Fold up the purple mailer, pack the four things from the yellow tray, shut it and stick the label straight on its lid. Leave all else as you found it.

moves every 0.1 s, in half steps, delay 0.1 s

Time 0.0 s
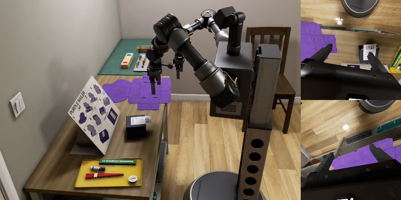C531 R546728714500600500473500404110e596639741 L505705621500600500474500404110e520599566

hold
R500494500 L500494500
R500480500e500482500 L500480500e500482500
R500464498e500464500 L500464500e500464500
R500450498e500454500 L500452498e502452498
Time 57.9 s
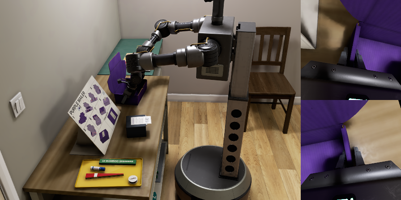C531 R460753730457588519522490597021e517659761 L448753671454588512524500597020e476659611

R490538504 L478540500490500512500
R489540506 L478540500488500512500
R488542504 L475540498488498514500
L476540500
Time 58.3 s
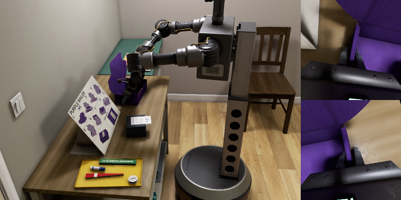C531 R461754730458589518522491597021e517659761 L448754670455589507525506597020e477659615

R489540506 L476540504498498512500
hold
hold
R486538504506500513503 L476538504500498512504
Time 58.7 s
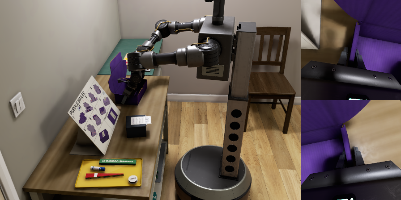C531 R461754730458589518522491597021e517659761 L448754670454589503525509596020e477659617

R488528504 L479528505
R490514502502502514504e503504506 L481514507504498514506
R492494499498502514500e504488515 L483494509508496511500
R494474499494502515500 L487476508511496508500e496482485
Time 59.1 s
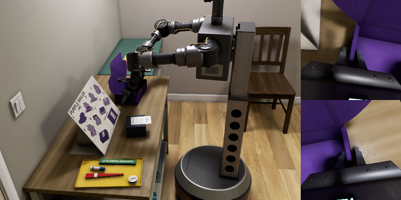C531 R461753730458589518523492597025e517658761 L447753670454589505525508596026e477659616

R496464499490500514500 L495466507513498506500e495476479
R500464498489500510500 L503464504513498504500e494478475
R501480496 L504478499509500503500e497490480
L500494500504500501500e498496490
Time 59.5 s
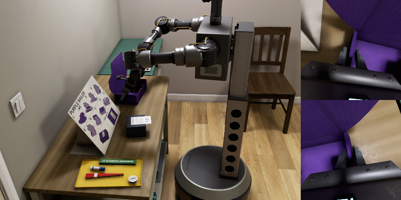C531 R460747730452587512523499597025e520654767 L446747671452587511523501597026e475654612

hold
hold
R502502502
R502490502 L502490502
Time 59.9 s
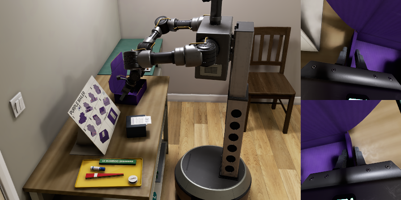C531 R459747730452587512523499597025e520653767 L446747671452587512523500597026e475654610

R502478500 L500474500
R500454502498502500500 L500446498
R503426508496506499500 L499412492
R516414524491514493500 L498412462500500498505
